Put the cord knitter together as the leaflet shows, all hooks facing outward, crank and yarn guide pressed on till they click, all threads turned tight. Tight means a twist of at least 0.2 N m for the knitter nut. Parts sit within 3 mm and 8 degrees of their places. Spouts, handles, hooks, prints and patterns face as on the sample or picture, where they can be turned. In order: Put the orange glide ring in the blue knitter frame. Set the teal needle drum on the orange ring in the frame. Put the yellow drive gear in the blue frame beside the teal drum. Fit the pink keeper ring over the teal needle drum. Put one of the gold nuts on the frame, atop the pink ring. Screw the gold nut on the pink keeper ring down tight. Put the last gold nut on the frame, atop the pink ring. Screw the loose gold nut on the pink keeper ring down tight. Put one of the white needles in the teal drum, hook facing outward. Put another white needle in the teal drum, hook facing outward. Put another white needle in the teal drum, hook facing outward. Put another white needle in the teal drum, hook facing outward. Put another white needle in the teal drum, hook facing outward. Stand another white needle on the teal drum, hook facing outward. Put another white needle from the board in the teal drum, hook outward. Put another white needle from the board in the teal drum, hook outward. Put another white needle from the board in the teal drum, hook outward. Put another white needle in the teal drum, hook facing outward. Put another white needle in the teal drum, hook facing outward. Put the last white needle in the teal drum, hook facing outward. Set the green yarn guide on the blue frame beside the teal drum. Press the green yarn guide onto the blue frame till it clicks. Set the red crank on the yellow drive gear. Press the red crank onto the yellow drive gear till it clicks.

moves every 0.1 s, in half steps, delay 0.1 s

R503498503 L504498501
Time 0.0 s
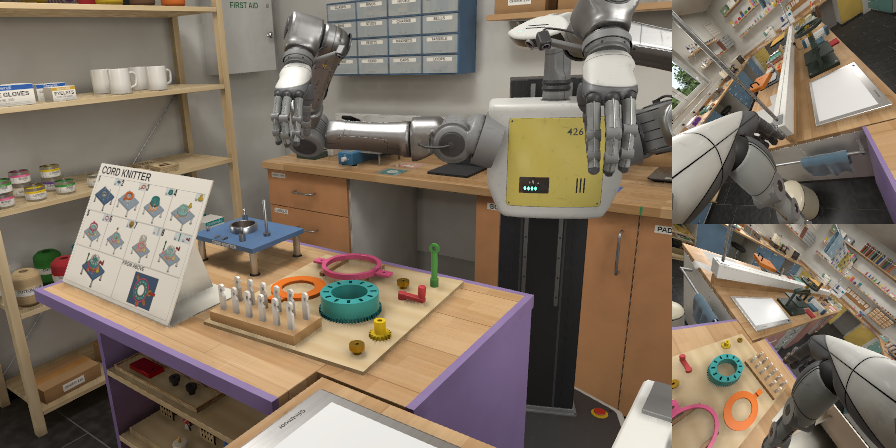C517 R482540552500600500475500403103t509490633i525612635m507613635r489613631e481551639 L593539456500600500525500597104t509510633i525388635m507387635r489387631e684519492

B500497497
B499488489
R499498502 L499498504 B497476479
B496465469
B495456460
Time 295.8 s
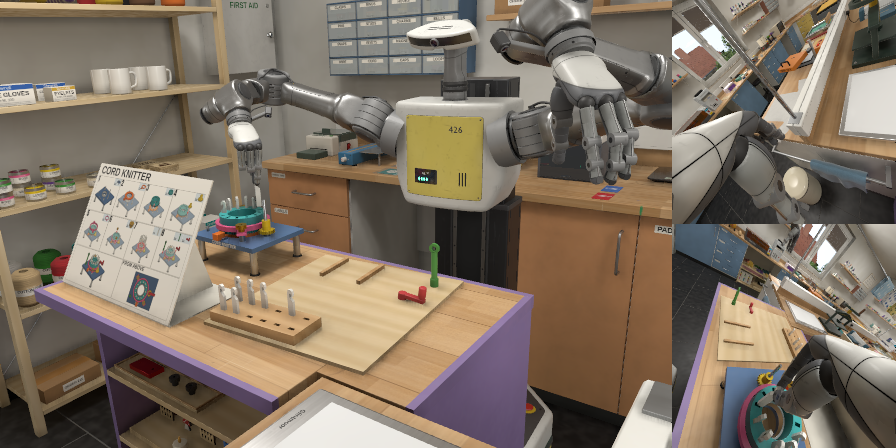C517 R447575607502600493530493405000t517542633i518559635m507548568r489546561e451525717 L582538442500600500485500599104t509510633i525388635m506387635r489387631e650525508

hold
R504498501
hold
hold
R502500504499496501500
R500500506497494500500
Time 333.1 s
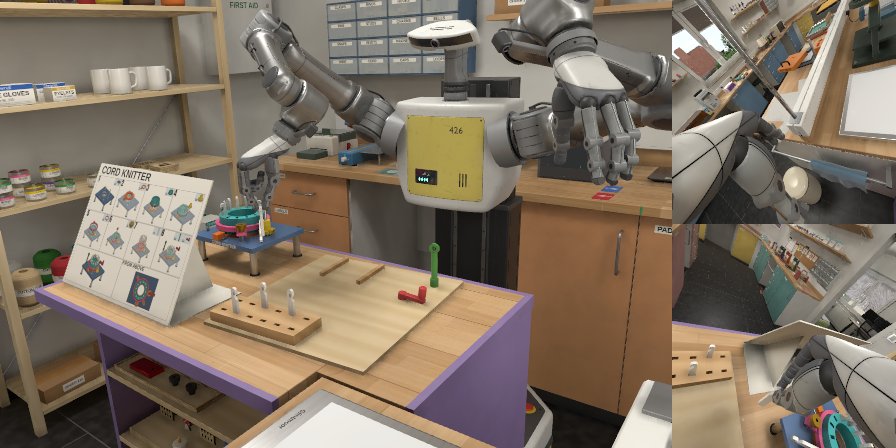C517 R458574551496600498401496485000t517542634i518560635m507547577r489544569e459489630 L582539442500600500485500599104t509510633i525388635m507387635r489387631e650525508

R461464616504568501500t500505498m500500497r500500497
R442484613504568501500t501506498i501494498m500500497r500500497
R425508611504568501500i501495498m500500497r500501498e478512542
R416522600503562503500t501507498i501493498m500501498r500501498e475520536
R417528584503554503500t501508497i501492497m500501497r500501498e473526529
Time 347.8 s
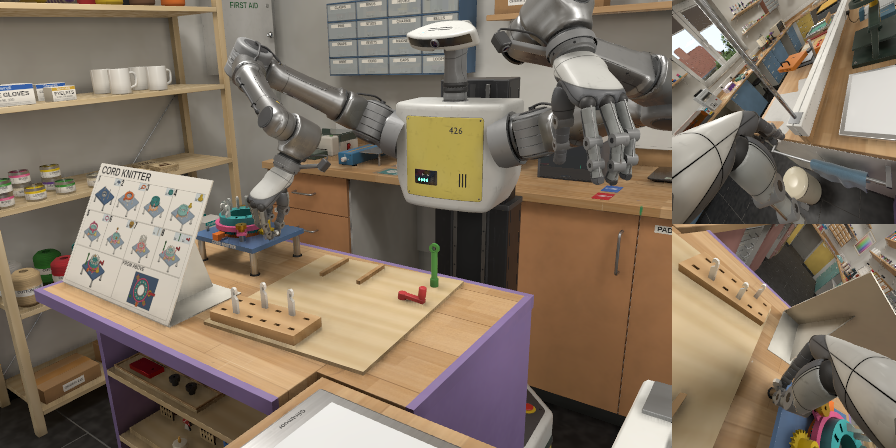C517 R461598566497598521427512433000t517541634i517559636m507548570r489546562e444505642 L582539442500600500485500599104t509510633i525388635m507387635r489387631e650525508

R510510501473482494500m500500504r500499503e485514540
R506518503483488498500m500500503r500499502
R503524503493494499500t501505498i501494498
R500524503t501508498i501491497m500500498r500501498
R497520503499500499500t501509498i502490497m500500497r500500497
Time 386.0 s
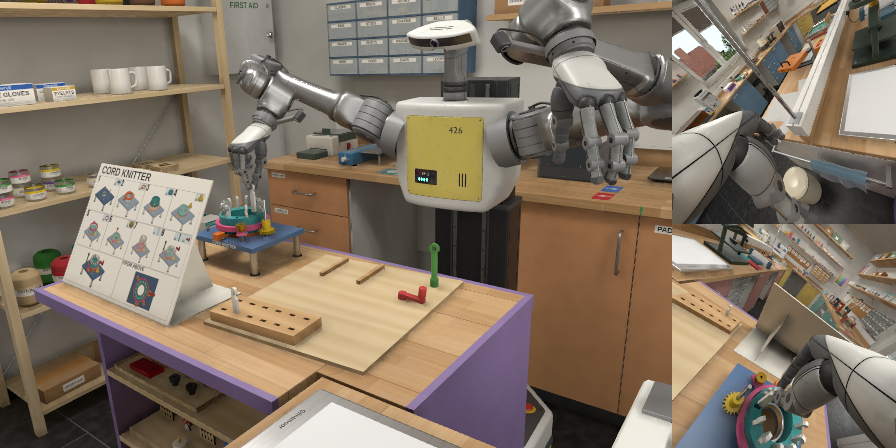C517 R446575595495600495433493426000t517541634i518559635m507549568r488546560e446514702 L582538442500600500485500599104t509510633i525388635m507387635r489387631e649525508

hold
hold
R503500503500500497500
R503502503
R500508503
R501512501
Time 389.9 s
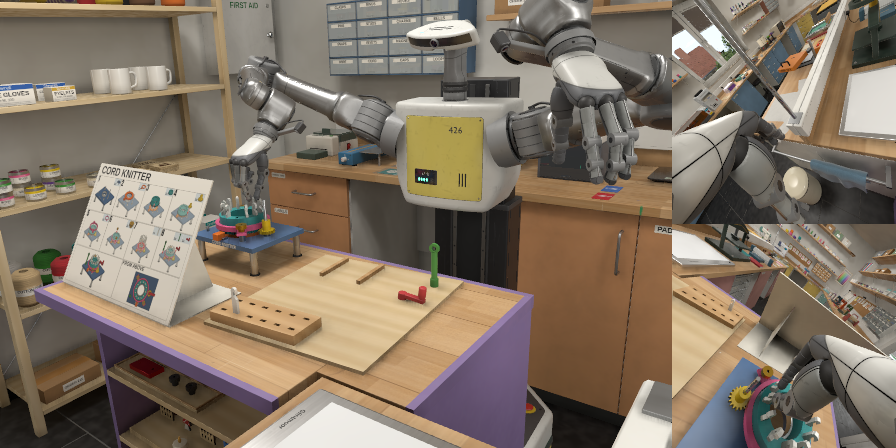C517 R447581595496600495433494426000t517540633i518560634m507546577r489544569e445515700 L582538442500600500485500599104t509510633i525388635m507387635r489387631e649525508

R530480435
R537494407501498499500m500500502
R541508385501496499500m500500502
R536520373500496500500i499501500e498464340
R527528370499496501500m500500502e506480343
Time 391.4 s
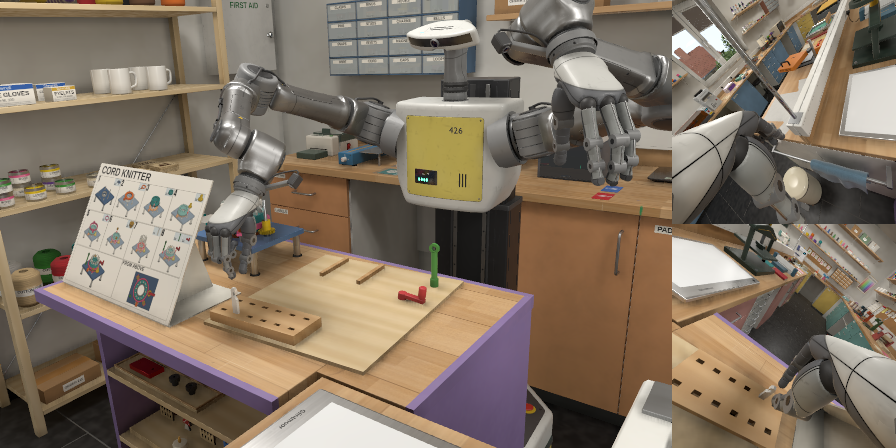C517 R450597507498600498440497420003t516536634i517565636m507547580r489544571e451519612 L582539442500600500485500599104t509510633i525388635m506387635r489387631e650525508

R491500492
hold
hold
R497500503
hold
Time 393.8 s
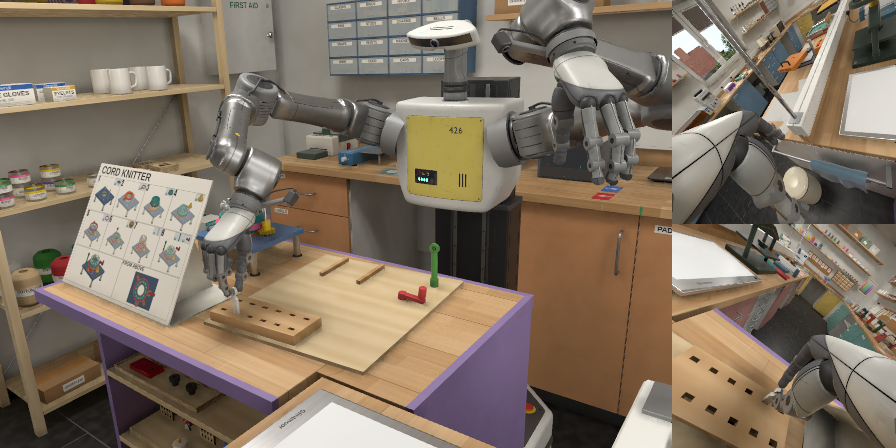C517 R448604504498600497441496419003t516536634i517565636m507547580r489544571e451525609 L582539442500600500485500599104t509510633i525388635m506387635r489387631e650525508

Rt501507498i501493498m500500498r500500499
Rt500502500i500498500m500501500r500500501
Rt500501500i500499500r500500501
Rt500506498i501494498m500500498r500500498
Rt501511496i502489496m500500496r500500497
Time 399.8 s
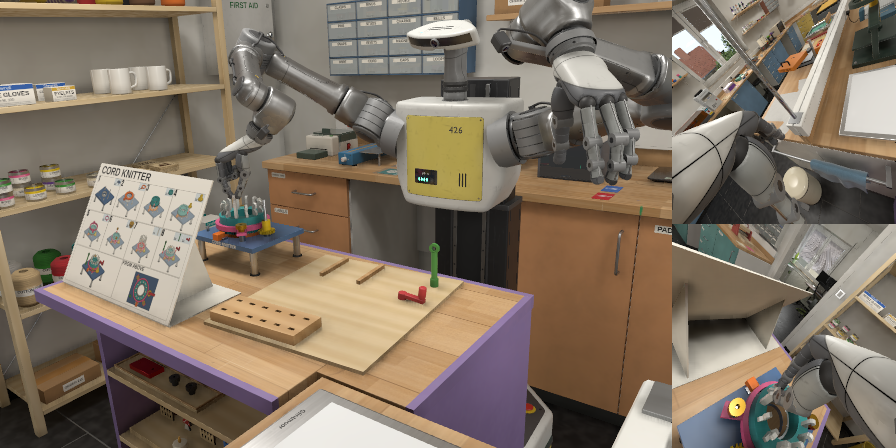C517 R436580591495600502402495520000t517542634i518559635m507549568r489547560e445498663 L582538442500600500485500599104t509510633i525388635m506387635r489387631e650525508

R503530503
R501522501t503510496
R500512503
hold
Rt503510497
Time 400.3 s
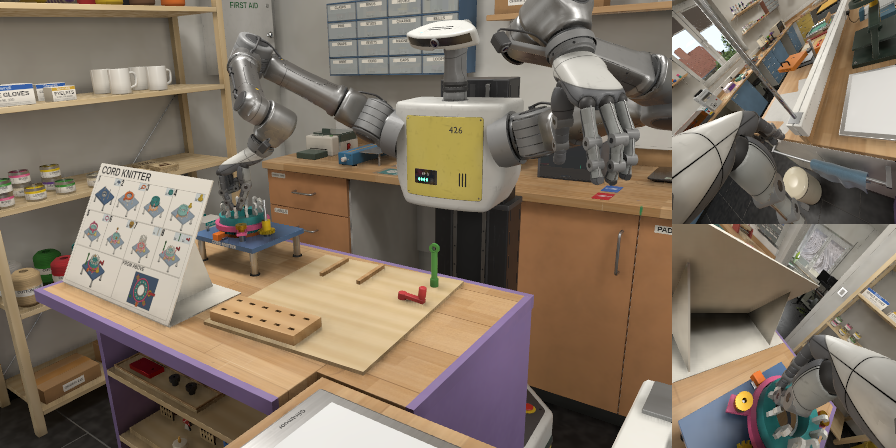C517 R436587591495600502402494520000t517542634i518559635m507549568r489547560e444500661 L582539442500600500485500599104t509510633i525388635m507387635r489387631e650525508

Rt504510497
Rt502508498i500492498
Rt501503499i500497499
Rt500499500i501500500
Ri501501500
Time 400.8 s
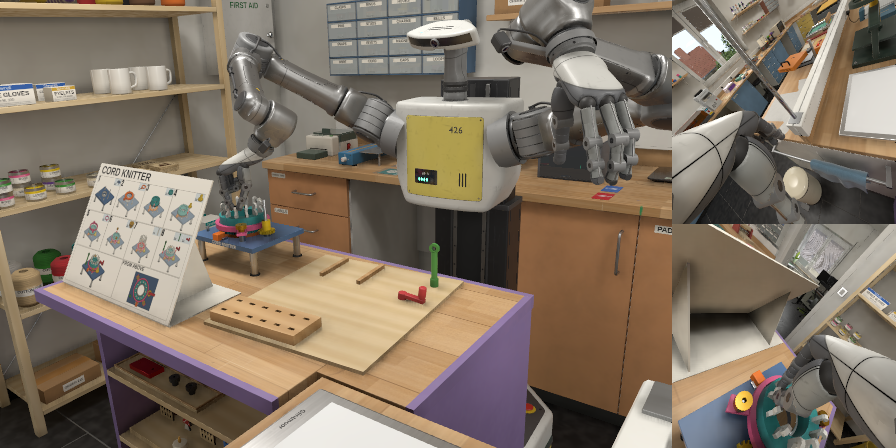C517 R436587591495600502402494520000t517542634i518560635m507549568r489547560e444500661 L582539442500600500485500599104t509510633i525388635m506387635r489387631e650525508

Rt500499500
Ri500501500
Rt500499499
Ri500501499
hold
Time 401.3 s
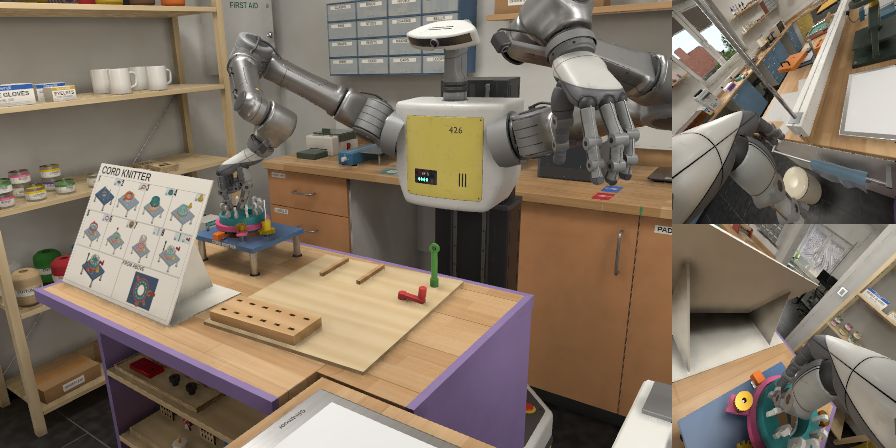C517 R436587591495600502402495520000t517540633i519562635m507549568r489547560e444501661 L582539442500600500485500599104t509510633i525388635m507387635r489387631e650525508

hold
hold
Rt499497501i498504501m500498512r500496511
R501496501t500501500i499499500m500498511r500497510
R501486501t500504499i500497499m500500504r500499504
R500474503t500505499i500495499m500500497r500500497
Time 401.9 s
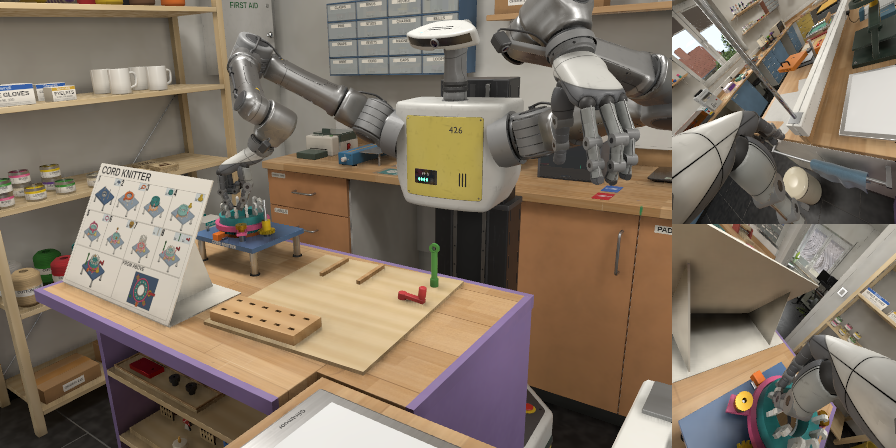C517 R436586591495600502402495520000t517540633i518562634m507547578r489544569e444500661 L582539442500600500485500599104t509510633i525388635m506387635r489387631e650525508

R500468503t499495501i499504501m500500502r500500502e509488505
R500472503t499494502i499505502m500499504e509488502
R501482501t499494502i499506502r500500504
Rt500498501i500501501m499501502
Ri500499500
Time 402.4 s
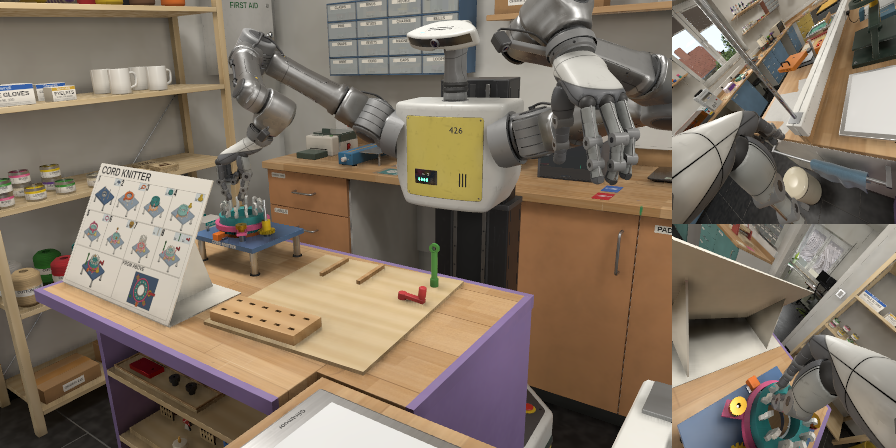C517 R436580591495600502402495520005t516535635i517566636m507546579r489544571e445498663 L582538442500600500485500599104t509510633i525388635m507387635r489387631e650525508

hold
R500496503
R502488504t500501500
R500482503
R501486501
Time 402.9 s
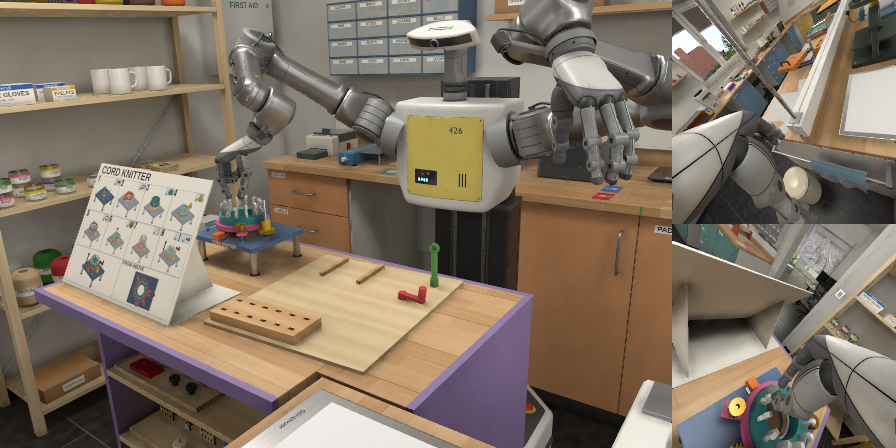C517 R436579591495600502402494520004t516536635i517565636m506547581r489544571e446498663 L582539442500600500485500599104t509510633i525388635m506387635r489387631e650525508

hold
hold
R500500503
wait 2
Rt500498500i500503500
Rt498489502i500512502m500500512
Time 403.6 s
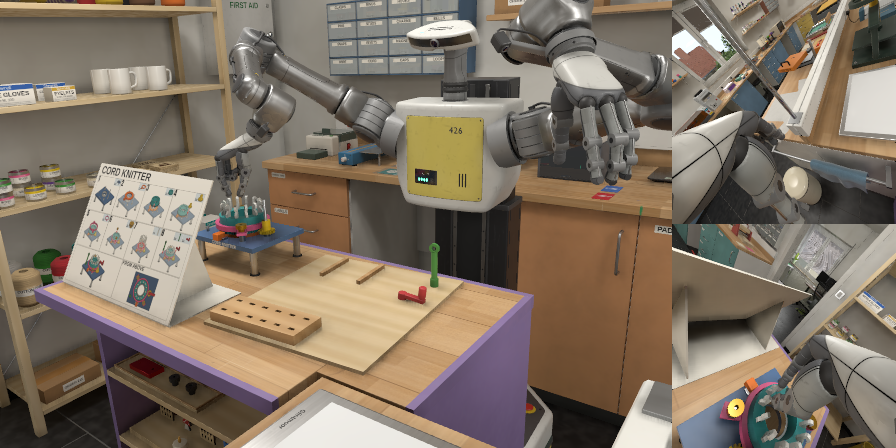C517 R436578591495600502402494520004t516536635i517565636m506547581r489544571e446497664 L582538442500600500485500599104t509510633i525388635m507387635r489387631e650525508

Rt496476502i503530502m499509533
Rt494463500i504534501m498540549
Rt495469498i507527499m500563539
Rt497480497i506519496m502552518
Rt498489497
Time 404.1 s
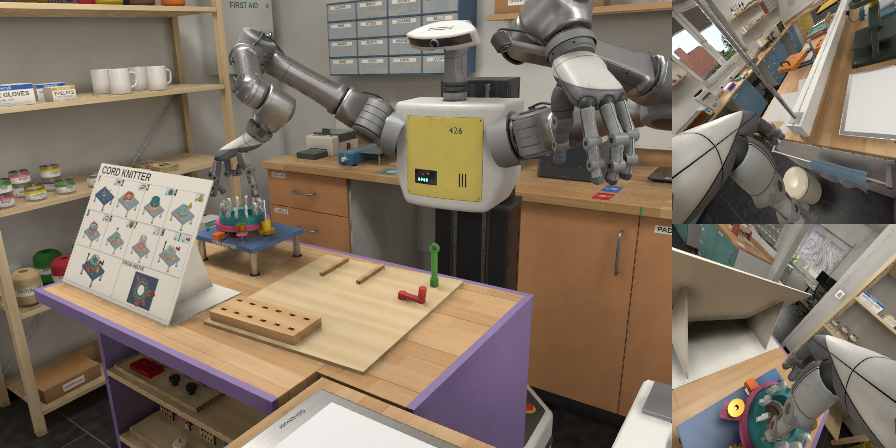C517 R436578591495600502402495520086t510498635i523604637m505597636r489544571e446497664 L582538442500600500485500599104t509510633i525388635m506387635r489387631e650525508

Rm501508500
Rm500503500
R506498500499502501500t501505501i501502499m500496500
R514496497499508501500t501509501i501498499m500491500
R531494487500514500500t502511501i501495499m500489500
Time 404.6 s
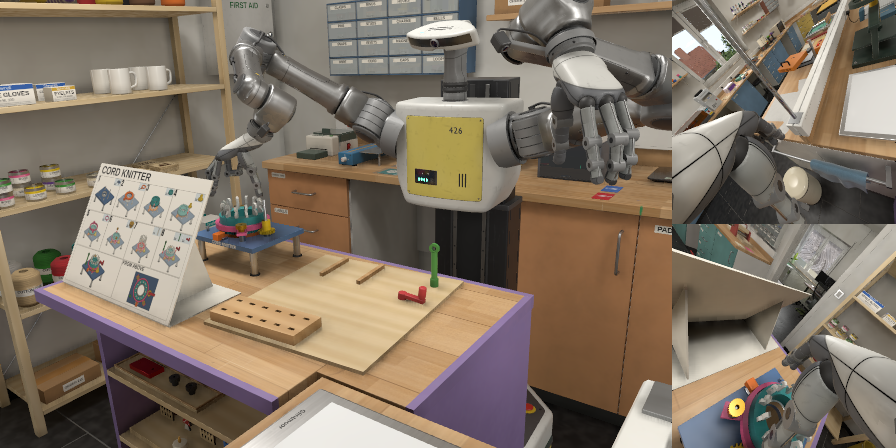C517 R437578591494600502402494521098t509493633i525606637m507609635r489544571e446497663 L582538442500600500485500599104t509510633i525388635m507387635r489387631e650525508

R550496478499524499500t502511500i500494499m500489500
R567498469499534499500t502510500i500493499m500489500
R585500461499540499500t502510500i500491500m500489500e530484394
R595500457499544499500t502510500i500490500m500489500e538488385
R597498456499548499500t502510500i500490500m500489500e542494389
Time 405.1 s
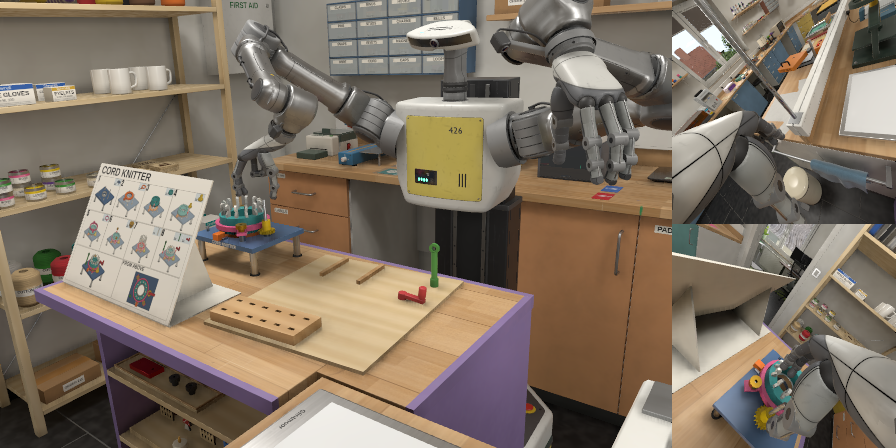C517 R454578582495600502412495548066t512510634i526595636m507591636r489544571e450494645 L582539442501600500485500599104t509510633i525388635m507387635r489387631e650525508

R597498456500548497500t502510500i500490500m500489500
R597498456500548497500t501509500i500489500m500490500
R597498456499548499500t501509500i500489500m500490500
R597500456499548499500t501509500i500489500m500494500e548512416
R599500455498548496500t501509500m500494500e549514423
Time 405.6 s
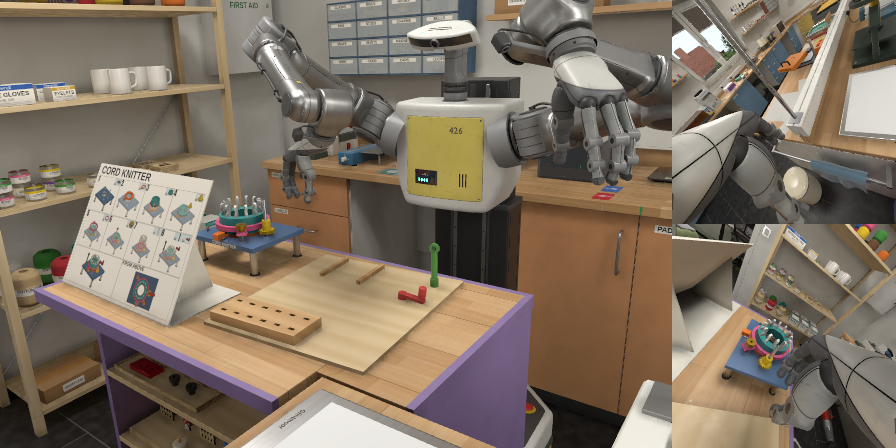C517 R480577570496600503442495581034t514525634i526577636m507574636r489544571e462494619 L582539442500600500485500599104t509510633i525388635m507387635r489387631e650525508

R597498456498548496500t500503500i500494500m500496500
R596498458499548499500t500503500i500495500
R595500457499548499500t500502499i500497499m500498499
R596506455499548499500t500507498i499496499m500496498r500500498e549526441
R597512456498548496500t500501500i500499500m500499500r500500501e549526444
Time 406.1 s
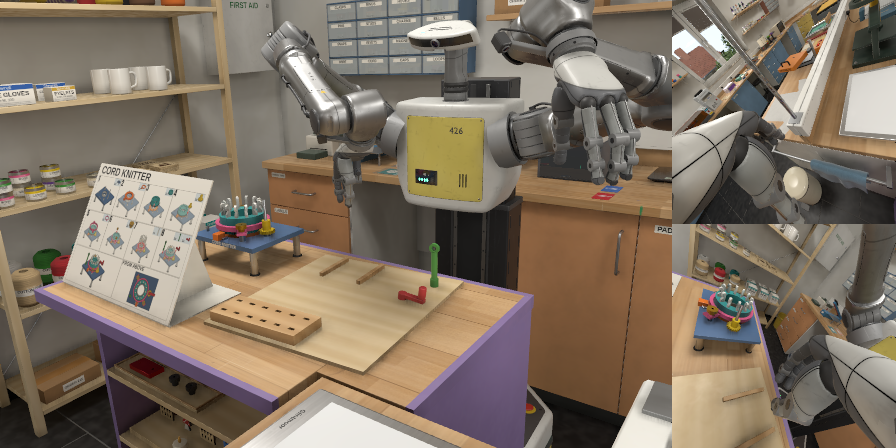C517 R507578558498600504483496598020t516532634i526568635m507569635r489544571e475498600 L582539442500600500485500599104t509510633i525388635m506387635r489387631e650525508

R597520456498548496500t500501500i500499500m500499500r499500500
R596528455499548499500t500505499i500497499m500498499r500500498
R596534455499548499500t500498500i500501500m500501500r500500501
R595534457499548499500t499497501m500502501r500500501
R588532461499544499500
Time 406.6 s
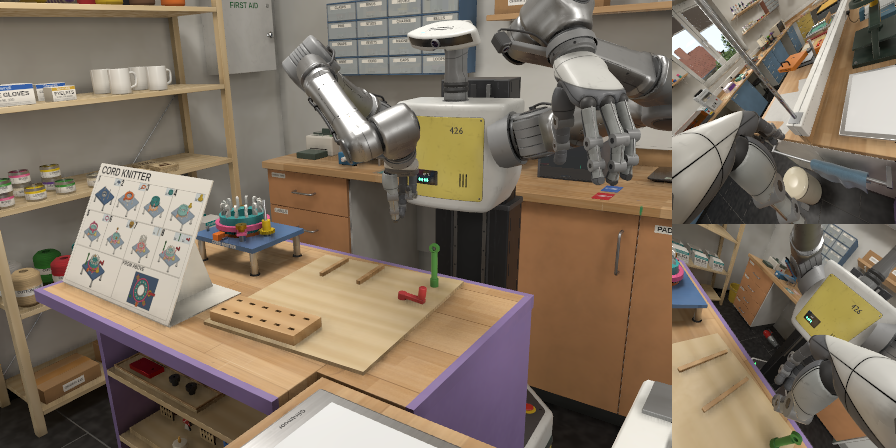C517 R533585545500600505527495596016t516535633i525567635m507567634r489543571e488506586 L582539442500600500485500599104t509510633i525388635m507387635r489387631e650525508

R575532466497538497500t500499501e533534470
R556526475497530497500
R532514486497518497500
R515506495497510497500
R507502498
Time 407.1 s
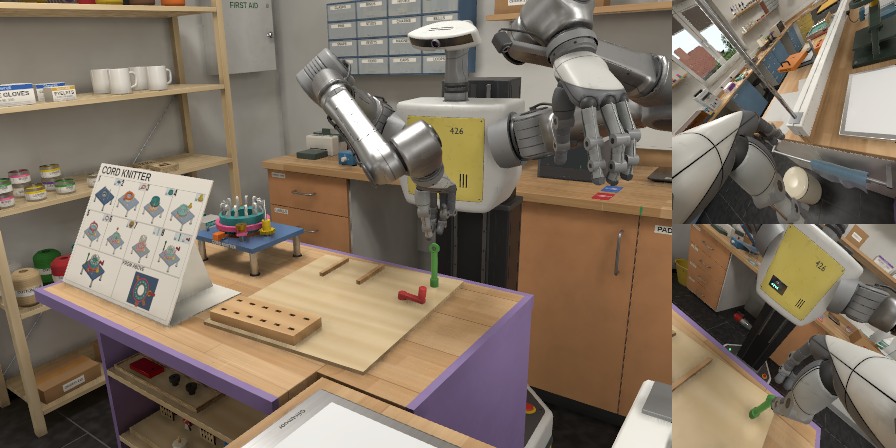C517 R549591538502600505552495585019t516533634i525568635m507568635r489544571e496514580 L582539442500600500485500599104t509510633i525388635m507387635r489387631e649525508

hold
hold
R500500503500500500500
hold
hold
hold
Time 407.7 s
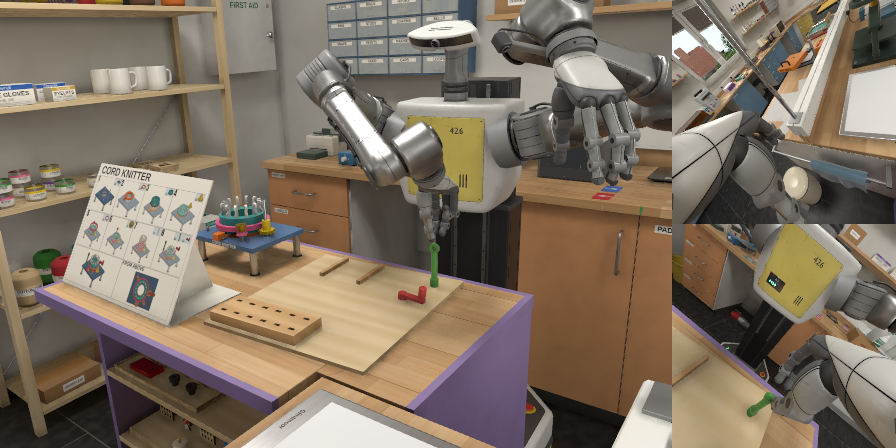C517 R550592537502600505553495585019t516533634i525568635m507568635r489544571e496514579 L582539442500600500485500599104t509510633i525388635m507387635r489387631e649525508

hold
R497498503
hold
R499498504
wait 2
R499504504500502500500
R497514506500504500500
R497526506
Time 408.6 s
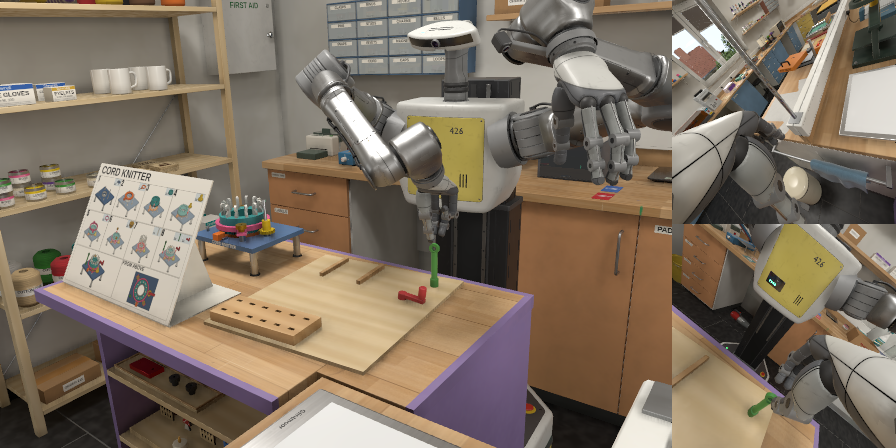C517 R549593538502600505554495584019t516533634i525568635m507568635r489544571e496514579 L582539442500600500485500599104t509510633i525388635m506387635r489387631e649525508

R499532504
R500528503
R500518503
R500508503
hold
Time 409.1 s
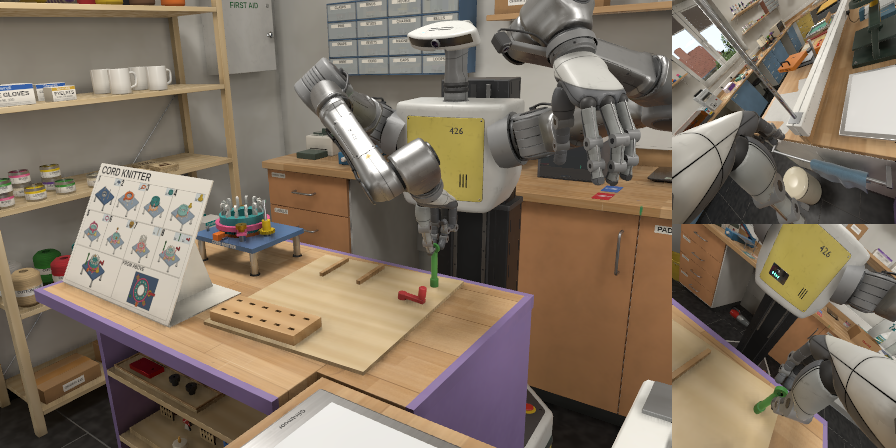C517 R549600538503600505554495584019t516533634i525568635m507568635r489544571e495518578 L582539442500600500485500599104t509510633i525388635m507387635r489387631e649525508

hold
Rt500502500i500499500m500498500
Rt501505500i500496500m500495500
Rt501505500m500495500
Rt501505500i500496500m500495500
Rt501504500i500496500m500495500
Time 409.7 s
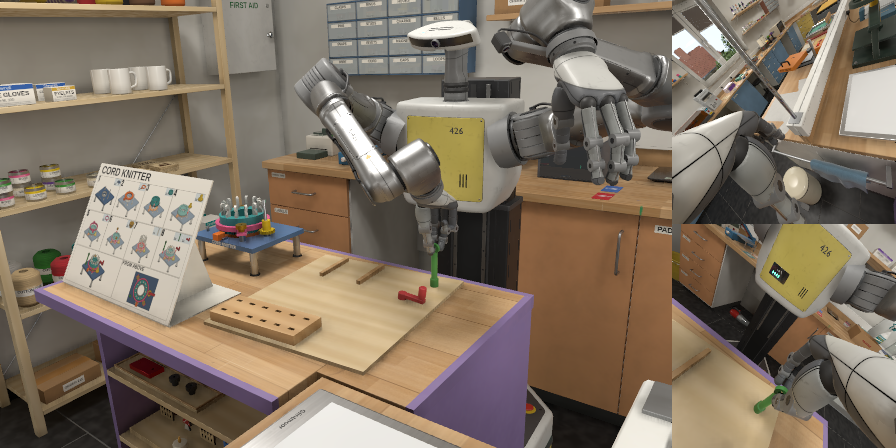C517 R549600538503600505554495584011t516537634i525565635m507564635r489544571e495519578 L582539442500600500485500599104t509510633i525388635m506387635r489387631e649525508

Rt501504500i500496500m500495500
Rt501504500i500496500m500495500
Rt501504500i500495500m500495500
Rt500503499i500499500m500498499
Rt501509496i499497498m500496497r500500498
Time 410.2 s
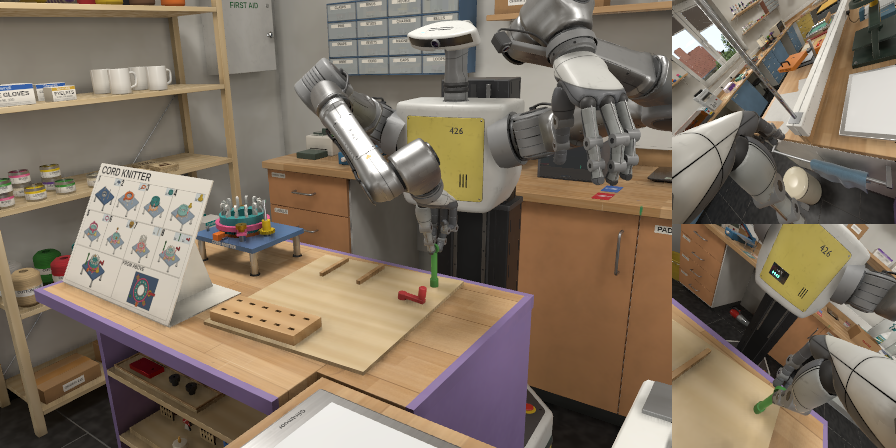C517 R549600538503600505554495584002t517541635i526560636m507558636r489544571e495519578 L582539442500600500485500599104t509510633i525388635m506387635r489387631e649525508

Rt502516494i498494497m499494496r500500497
Rt502517494i498492497m499493496r500500497
Rt501516494r500500497
Rt501515494m500492496r500500497
Rt501515494r500500497
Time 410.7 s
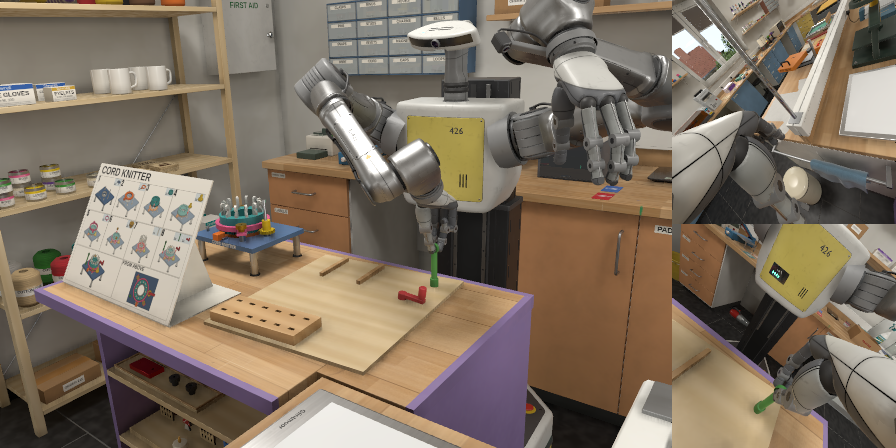C517 R549600538503600505554495584000t517543634i525561635m506558635r489544567e495519578 L582539442500600500485500599104t509510633i525388635m507387635r489387631e649525508

Rt501514495r500501497
Rt501515495r500501497
Rt501515495r500501497
Rt501515494r500501497 L499492504
Rt501515494e504498496 L499486504e494490497
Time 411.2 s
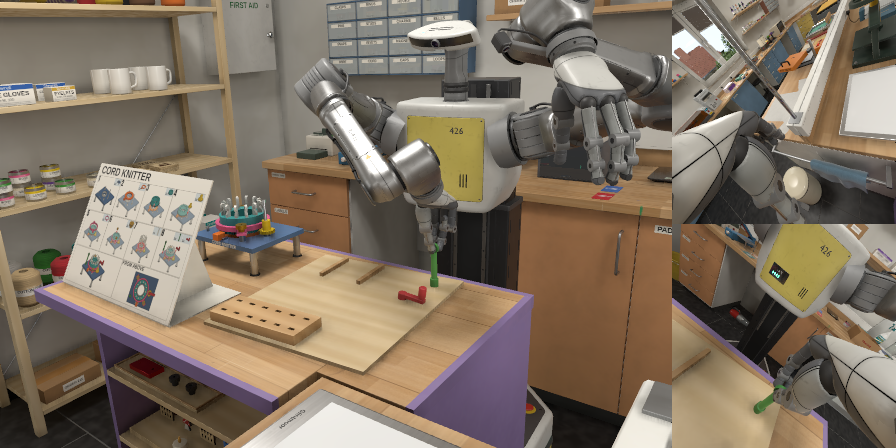C517 R549600538503600505554494584000t517543634i525560635m507558635r489545562e495519578 L582539442500600500485500599104t509510633i525388635m506387635r489387631e649525508

R499500504t501515494r500501499e504494493 L499478504e497480497
Rt501515494r500501499e502492491 L500470503e497474497
R500500503t501515495e502494491 L500466503e496472499
Rt501515495e504494490 L499462504e494468497
Rt501515495e504490490 L499460504e496464499
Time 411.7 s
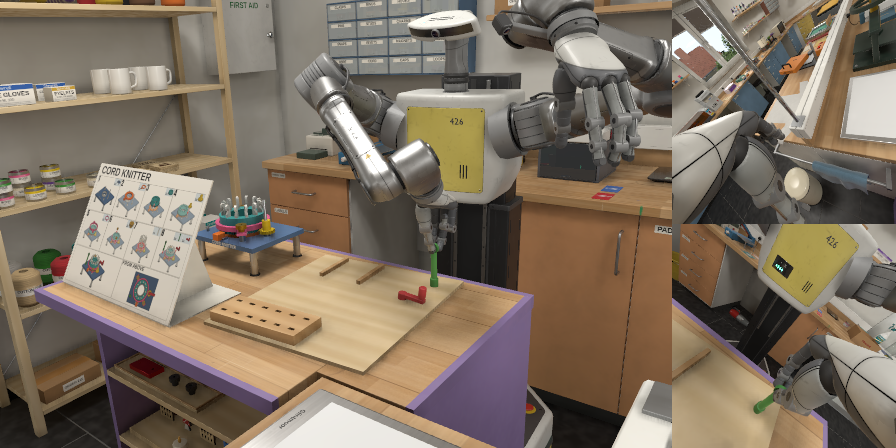C517 R549600538503600505555494584000t517543634i525560635m507558635r489546560e495516577 L582532442500600500485500599104t509510633i525388635m507387635r489387631e649519508

Rt501515494e502490491 L499460504e497462497
Rt500515494e502492491 L502460504e497464497
Rt500515494e502492491 L502462504e494468497
Rt500515494e504494493 L499468504e494472497
Rt500515494e503496494 L499474504e494478497
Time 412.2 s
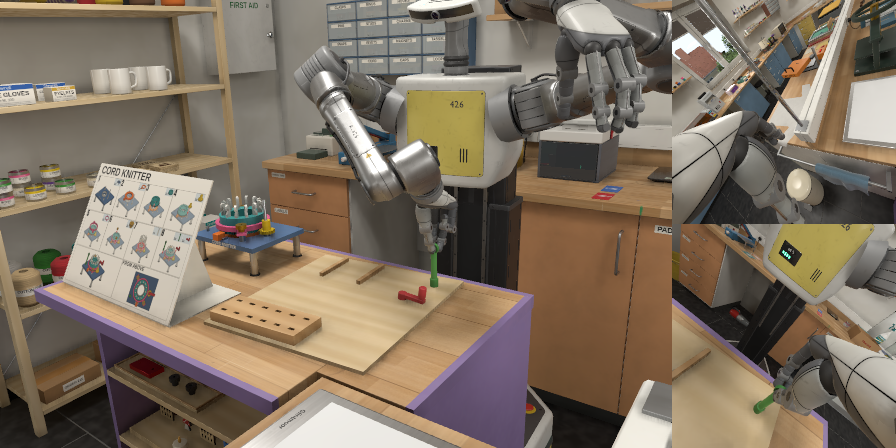C517 R549600538503600505554494584000t517543634i525560635m507558635r489546560e495512575 L582522442500600500485500599104t509510633i525388635m507387635r489387631e650509508

R497496503t500515495 L499480504e494486497
Rt500515495 L500488503e494494497
Rt500515495
R500498503t500515494 L499496504
Rt500515494
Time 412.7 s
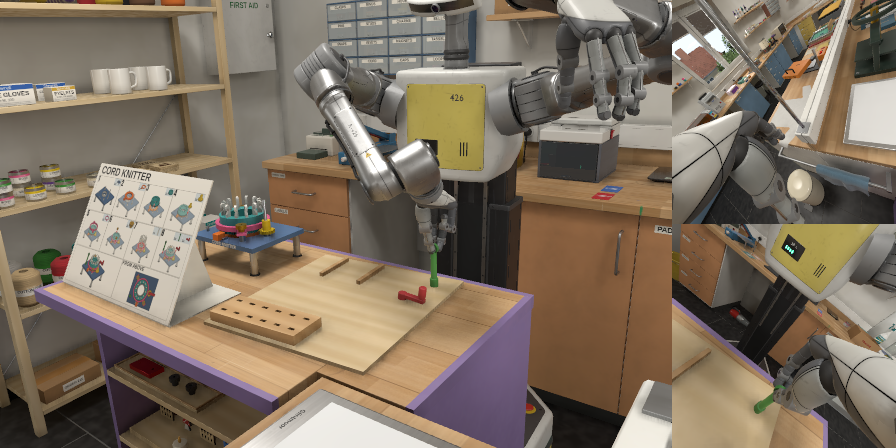C517 R549600538503600505554494584000t517543634i525560635m507558635r489546560e495511574 L582519442500600500485500599104t509510633i525388635m507387635r489387631e650505508

Rt500515494
Rt500515494
R499488504t500515494
R500472503497502500500t500515495
R497446503t500514495
R496416504t500514495
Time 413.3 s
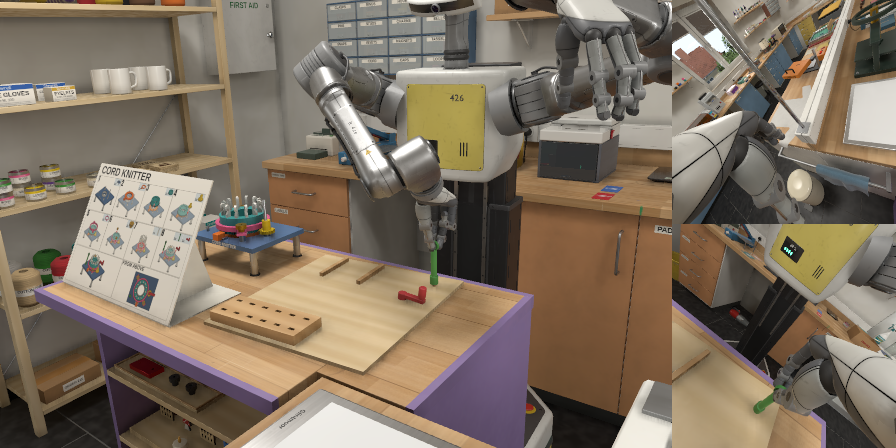C517 R549597538503600504555495583000t517543634i525560635m507558635r489546560e495509575 L582519442500600500485500599104t509510633i525388635m507387635r489387631e650505508

R485398511t500514494
R465392520t500514494e477434533
R440390532t500514495e461430548
R415388544t500514495e444430563
R395396555503502500500t500514495e431438575
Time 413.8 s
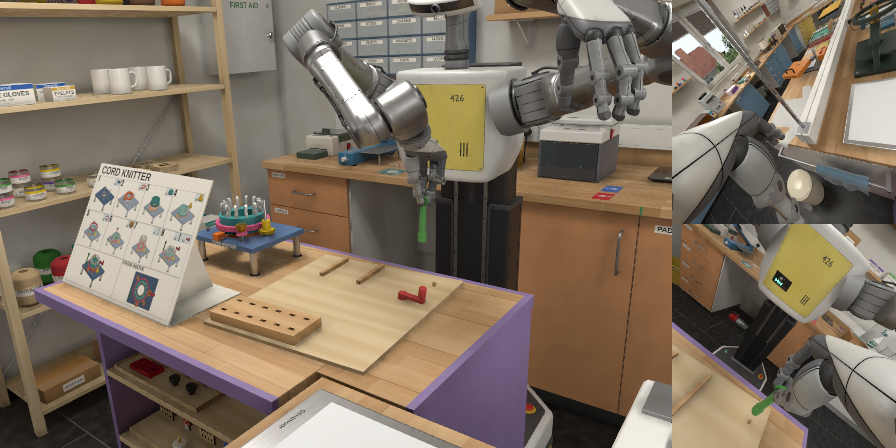C517 R542572541503600503555496583000t517543634i525560635m507557635r489546560e488491584 L582519442500600500485500599104t509510633i525388635m507387635r489387631e649505508

R379406563t500514495i499493497e427448582
R375432564501502501500t500514495e427464582
R375462564501502501500t500514495e431482578
R374484563t500514495e435496573
R374496563503502500500t500514495e438504570
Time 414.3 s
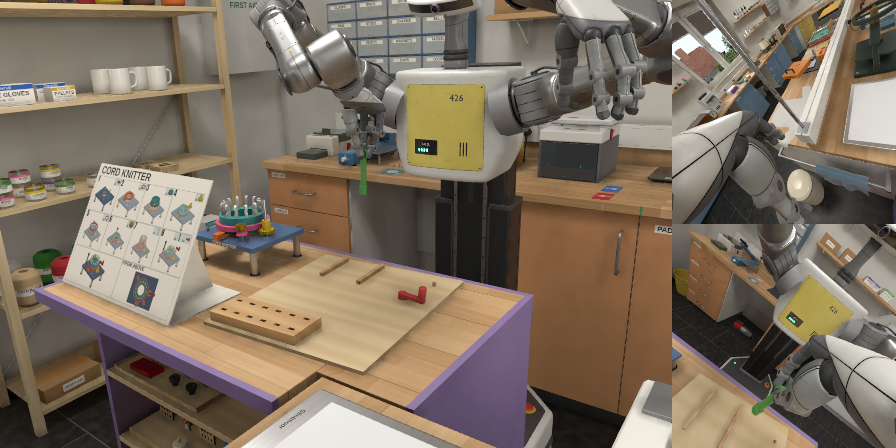C517 R511551556503600502557496582000t517543634i525560635m507557635r489546560e468478607 L582519442500600500485500599104t509510633i525388635m507387635r489387631e650505508

R374500563t500514495e442508569
R374500566t500514495e449512567
R375500564503502503500t500514495e456514565
R375502564t500514495e460516561
R375502564t500514495e464518559
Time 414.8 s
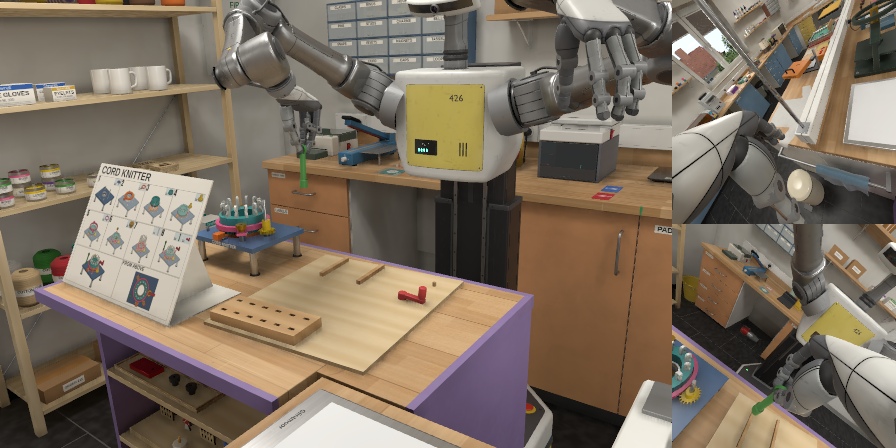C517 R478550573504600503558495581000t517543634i525560635m507557635r489546560e453479629 L582519442500600500485500599104t509510633i525388635m507387635r489387631e650505508

R374502563501502501500t499514495e468520555
R374504563t499514495e472522548
R375508564t499514495e476524541
R375522564t499514495e477530531
R375540564502502504500t499514495e477536522
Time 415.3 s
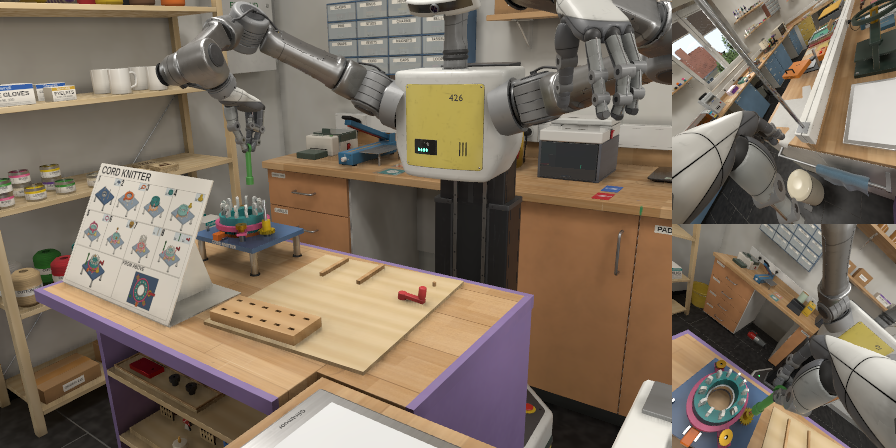C517 R444551589504600503559495580000t517543634i525560635m507557635r489546560e444483645 L582519442500600500485500599104t509510633i525388635m507387635r489387631e650505508

R386562558t499514495e476542511
R403582549t499514495e477550498
R429588538501500501500t499514495e480550489
R454582526t499514495e484544485
R476562514500500503500t499514495
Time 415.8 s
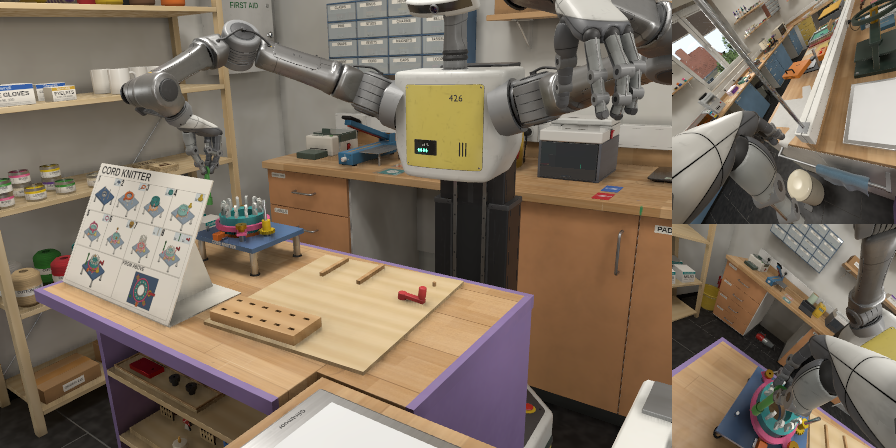C517 R417568603504600504560494580000t517543634i525560635m507557635r489546560e438494650 L582519442500600500485500599104t509510633i525388635m507387635r489387631e650505508

R493540507t499514495
R500520503t499514495
R501508501t499514495
R501502501t499514495
Rt499514495
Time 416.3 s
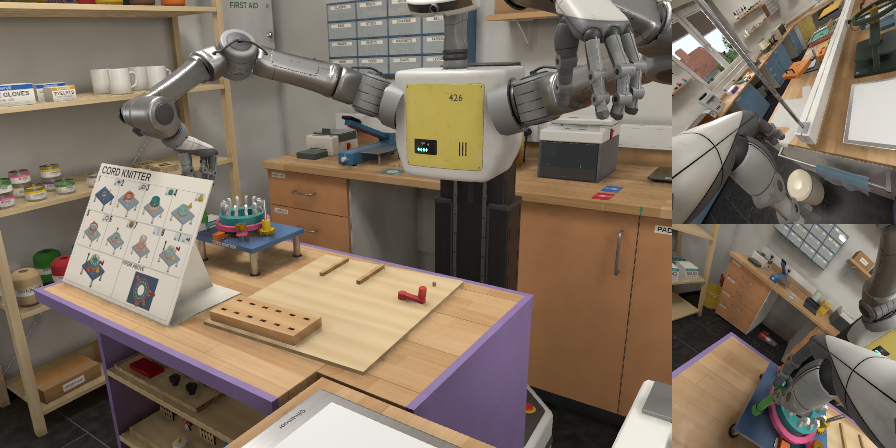C517 R413578604503600504560495580000t517543634i525560635m507557635r489546560e436499648 L582518442500600500485500599104t509510633i525388635m506387635r489387631e650505508

Rt499514495
Rt499514495
Rt499514495
Rt499514495
R504498501t499514495
Rt499514495
R504498501t499514495
Rt499514495
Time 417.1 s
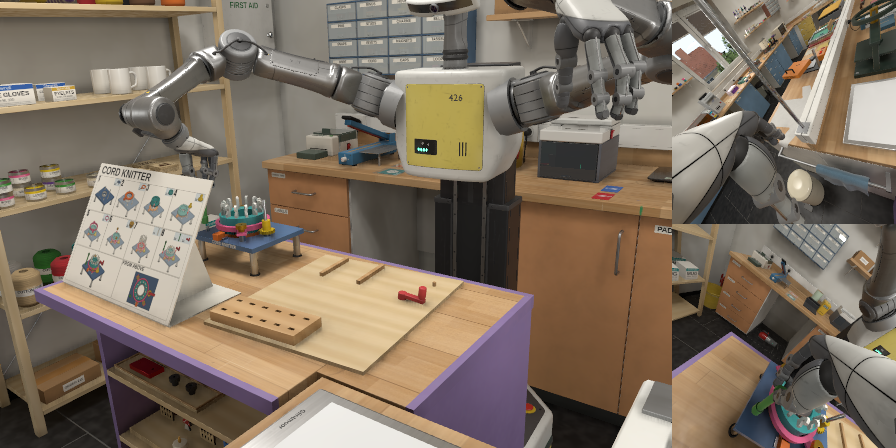C517 R414578604503600504560495580000t517543634i525560635m507557635r489546560e436499648 L582518442500600500485500599104t509510633i525388635m507387635r489387631e650505508

Rt499514495
Rt499514495
Rt499514495
R501498501501496499500t499514495
R500498500504492496500t499514495
R500500500505490494500t499514495
R500502500507490495500t499514495
R501506501504492498500t499514495
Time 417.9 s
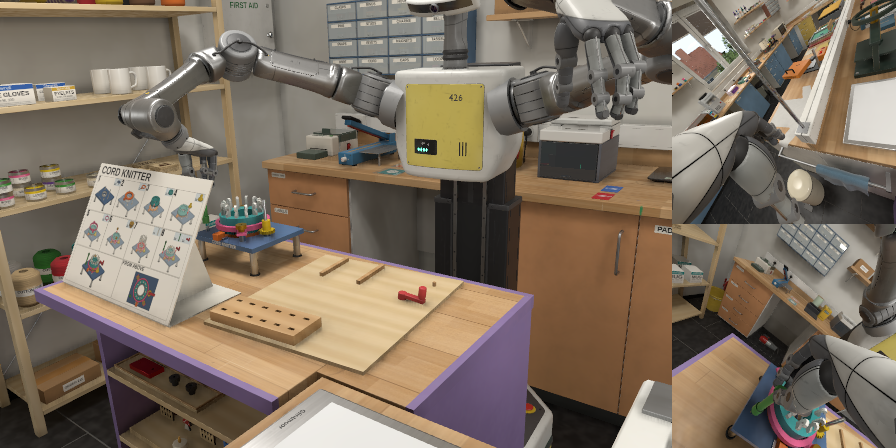C517 R414578604506600507556491582000t517543634i525560635m507557635r489546560e437500646 L582518442500600500485500599104t509510633i525388635m507387635r489387631e650505508

R501512501t499514495
R503516503t499514495
R503518503t499514495
R501514501t499514495
R501508501t499514495
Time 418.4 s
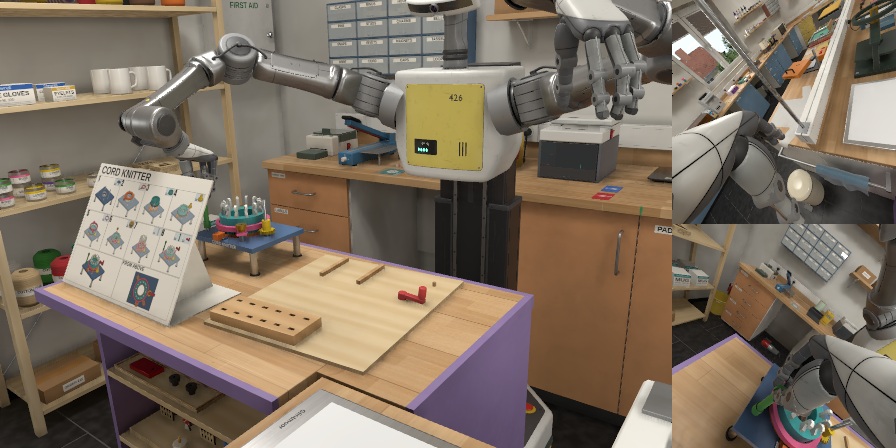C517 R414582604506599509553489584000t517543634i525560635m507557635r489546560e436502644 L582518442500600500485500599104t509510633i525388635m506387635r489387631e650505508

R501502501t499514495
Rt499514495
Rt499514495
Rt499514495
Rt499510497i499495498m499494497
Rt500503499i500499499m500498499
